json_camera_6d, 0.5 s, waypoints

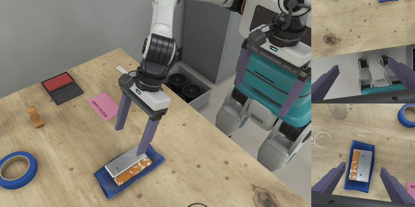R -68 91 724, -29 81 51, -63 -56 53, 91. L 267 -22 688, 0 69 72, -62 -57 54, 128. Camera 720, 0 -69 -72
{"right": {"position": [-0.068, 0.091, 0.724], "rotation": [-0.717, 0.165, -0.677, -0.633, -0.562, 0.533], "gripper": 0.091}, "left": {"position": [0.267, -0.022, 0.688], "rotation": [-0.782, 0.449, -0.432, -0.623, -0.568, 0.538], "gripper": 0.128}}

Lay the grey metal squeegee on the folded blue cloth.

{"done": true}
